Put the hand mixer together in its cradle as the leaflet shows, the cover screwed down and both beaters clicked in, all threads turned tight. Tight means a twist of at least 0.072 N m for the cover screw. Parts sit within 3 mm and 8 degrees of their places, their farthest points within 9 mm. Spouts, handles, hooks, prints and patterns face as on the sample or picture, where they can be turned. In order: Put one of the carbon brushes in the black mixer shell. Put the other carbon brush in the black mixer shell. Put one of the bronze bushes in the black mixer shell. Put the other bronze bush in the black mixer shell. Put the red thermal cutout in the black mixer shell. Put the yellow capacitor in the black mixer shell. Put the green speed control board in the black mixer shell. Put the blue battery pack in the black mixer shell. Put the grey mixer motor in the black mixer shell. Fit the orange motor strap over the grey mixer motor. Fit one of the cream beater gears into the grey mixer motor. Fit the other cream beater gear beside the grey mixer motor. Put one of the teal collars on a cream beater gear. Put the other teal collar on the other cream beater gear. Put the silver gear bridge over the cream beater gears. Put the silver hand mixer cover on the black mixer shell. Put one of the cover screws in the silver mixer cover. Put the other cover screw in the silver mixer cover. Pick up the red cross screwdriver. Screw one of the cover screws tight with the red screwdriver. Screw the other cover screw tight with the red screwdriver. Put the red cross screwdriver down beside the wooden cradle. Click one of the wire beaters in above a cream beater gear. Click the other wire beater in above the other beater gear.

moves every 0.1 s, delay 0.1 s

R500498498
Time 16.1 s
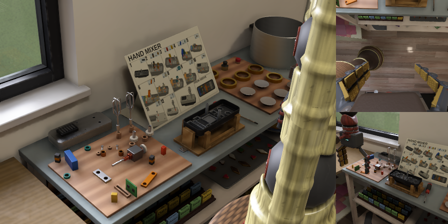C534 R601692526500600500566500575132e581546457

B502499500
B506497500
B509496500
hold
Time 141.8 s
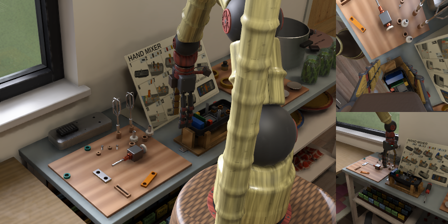C534 R518730582500600501472499596073e534579517

R479501489500517500500
R480501489500518501500
R479501489500518501500
R479502489500518500500
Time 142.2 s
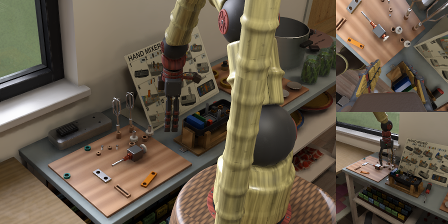C534 R510731578499600501496499600073e530579515

R479502489500517500500
R479503488500517500500
R479503489500518501500
R480503489500518501500
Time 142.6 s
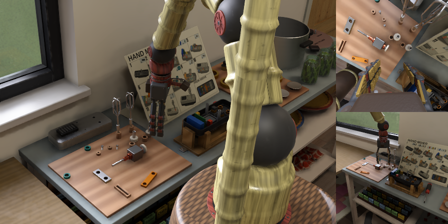C534 R500733573500600501525499597073e523580513

R480504489499517500500
R480504489500517500500
R479504489500518501500
R479504488500518501500
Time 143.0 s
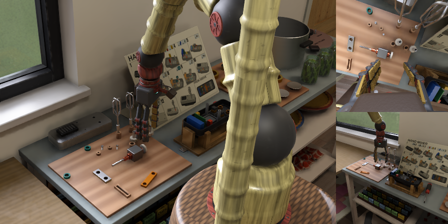C534 R491736569500600501550500587073e517581512

R480504489500517500500
R482506490500515500500
R485509492500512501500
R491512494500508501500
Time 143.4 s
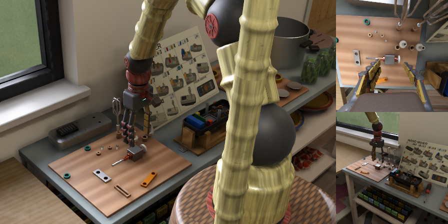C534 R483739565500600500568500573073e512584511

R496512497
R499507499500501500500
hold
hold
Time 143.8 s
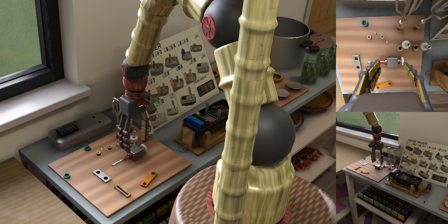C534 R482743565500600500571500571073e511587512

hold
hold
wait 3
R501502499500500500472
R501505499
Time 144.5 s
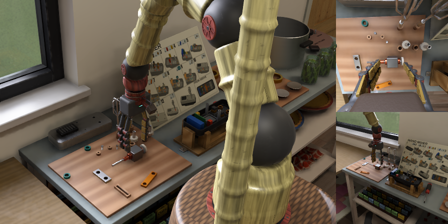C534 R482743565500600500571500571073e511587512

R501508499
R500507500
R500508499
R500509499
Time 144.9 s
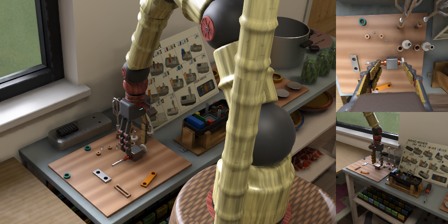C534 R483747565500600500571500571061e510590514

hold
R500501498
hold
hold
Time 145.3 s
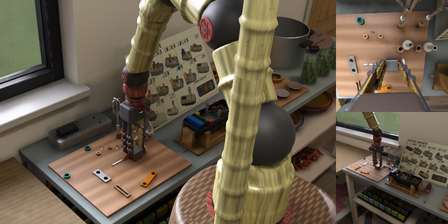C534 R483750565500600500571500571045e510592514

hold
hold
R500498499500500500486
hold
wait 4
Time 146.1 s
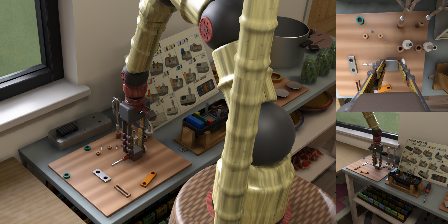C534 R482750565500600500571500571040e510592514

hold
hold
hold
hold
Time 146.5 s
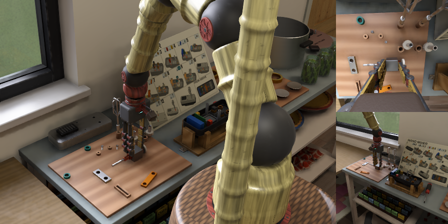C534 R482750565500600500571500571039e510592514

hold
hold
R501491499500501500500
R503483500500503500500
R506477502501508500500
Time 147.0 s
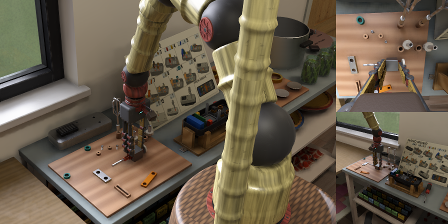C534 R483748565500600500572500570039e511590513

R509478503500513500500
R512482505500516500500
R513486507500517500500
R514488507500518500500
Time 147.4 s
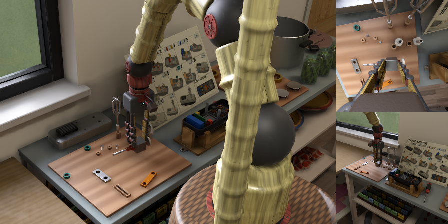C534 R487741567500600500584500554039e515585513

R513488507500518500500
R513488506500518500500
R514488506500518500500
R514488506500518500500
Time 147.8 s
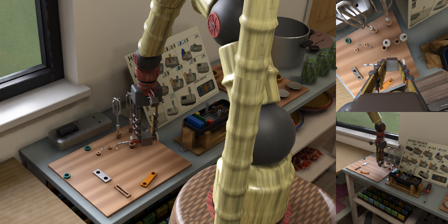C534 R493737571500600500595500530039e519582513

R514488506500518500500
R513488506500518500500
R513488506500518500500
R514488506501518499500
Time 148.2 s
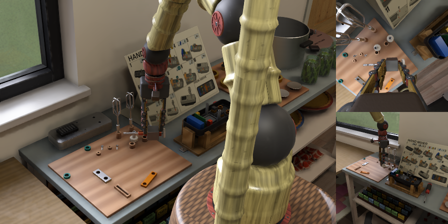C534 R498733574499600500600501503039e523580513

R514488506501519499500
R513488506500519500500
R513488507500518500500
R514489507500518500500
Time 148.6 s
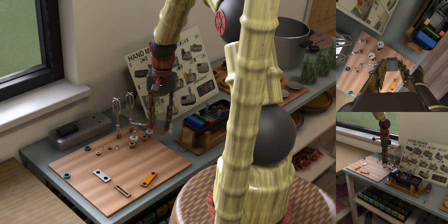C534 R504729577500600500597500475039e527578513

R514490506500518500500
R514490506500518500500
R513490506500518500500
R513490506501518500500
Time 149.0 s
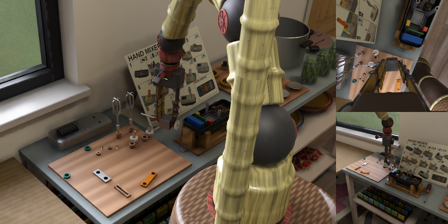C534 R510725581500600500586500450039e530577514

R514491506501518500500
R514491506500518500500
R513491506500518500500
R513492506500518500500
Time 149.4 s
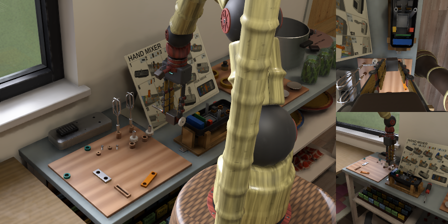C534 R516723584500600500570500428039e534576514

R514492506500518500500
R514493506500518500500
R514493506500518500500
R513493506500518500500
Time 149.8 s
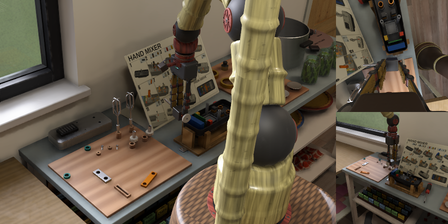C534 R522721588500600500547500412039e537576516

R513493506501518500500
R514493506501518499500
R514494506500518500500
R513494506500519500500
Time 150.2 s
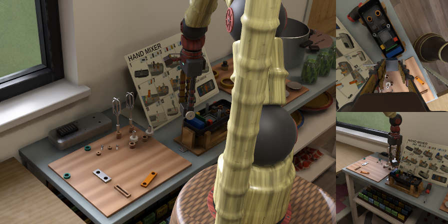C534 R528719591500600500522500402039e541576516

R513495506500519500500
R514494507501518500500
R514495506500518500500
R513495505500518500500
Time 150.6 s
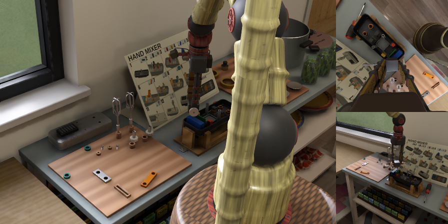C534 R534718595500600500494500400039e544576518

R513495506500518500500
R513494507501518500500
R514495506501518500500
R514496505500518500500
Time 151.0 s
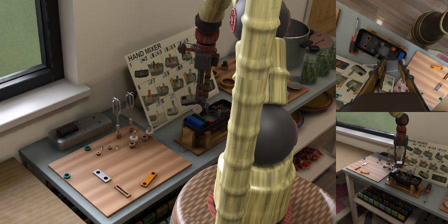C534 R539717598500600500467500406039e547577519

R514496506500518500500
R513499507500518500500
R513502506500518499500
R512506504500516499500
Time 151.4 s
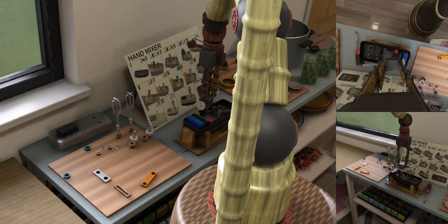C534 R545717602500600500442500418039e550580521

R510509504501513500500
R506513502501509500500
R504516500501505500500
R502515499500502500500
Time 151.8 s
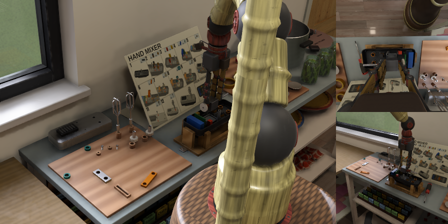C534 R549723604500600500429500429039e551585524

R501511499500501500500
R500506499
hold
hold
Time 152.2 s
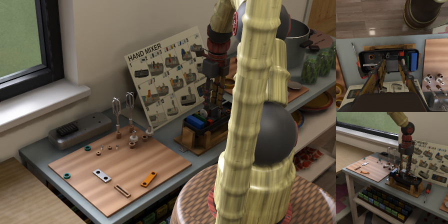C534 R549728604500600500428500431039e551587525

hold
hold
hold
hold
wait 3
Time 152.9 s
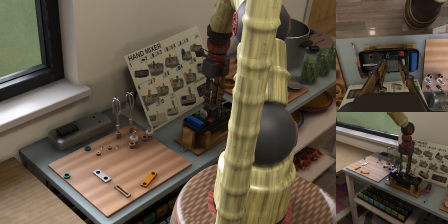C534 R549728604500600500428500430039e551587525

hold
R500496498
hold
hold
hold
hold
R500497498
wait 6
R500503499
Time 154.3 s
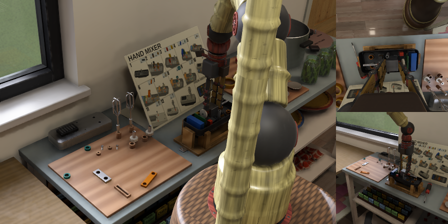C534 R549728604500600500428500430039e551587525

R500508499
R500509499
R500506499
R500504499
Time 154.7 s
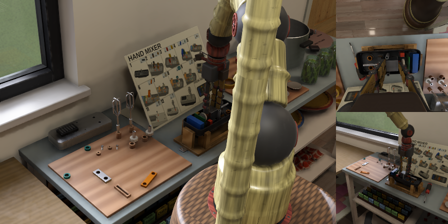C534 R549732604500600500428500430039e551590527

R500504498
R500503499
R500503499
hold
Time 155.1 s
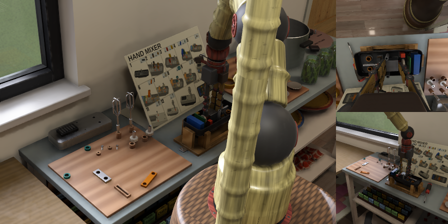C534 R549734604500600500428500430039e551592527

hold
R500500498501500500510
R500498498501500500504
hold
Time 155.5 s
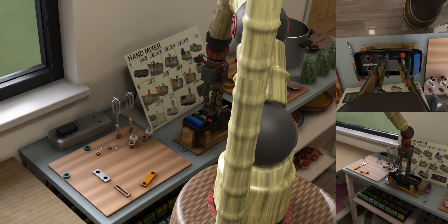C534 R549734604500600500428500430039e551592527

hold
hold
R500498498500500500500
hold
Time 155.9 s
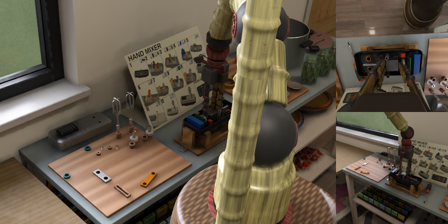C534 R549734604500600500428500430043e551592527

hold
R500491498
R499483497500499500500
R495476492500495500500
